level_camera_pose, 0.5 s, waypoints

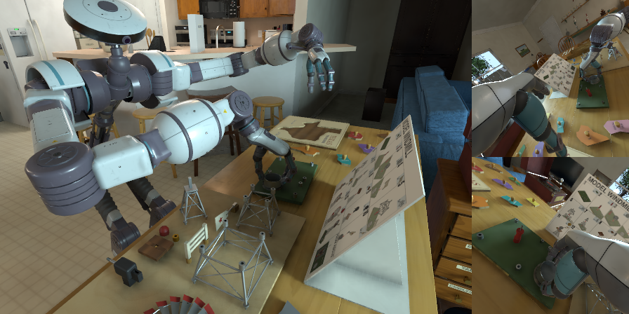R 111 439 760, 1 100 1, 96 -1 -26, 48, tips 22 22 153, 34 91 155, 9 91 154. L 319 235 1101, 3 96 -29, -13 29 95, 119, tips 21 14 152, 30 -130 154, 6 -130 154. Camera 491, -1 44 90, 100 2 0
R528610440501600501596499474048t500500500i500500500m500500500 L580559525503596471487529595119t500500500i500500500m500500500

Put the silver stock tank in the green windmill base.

R528610440501600501596499474034t501511498i499493499m500494499
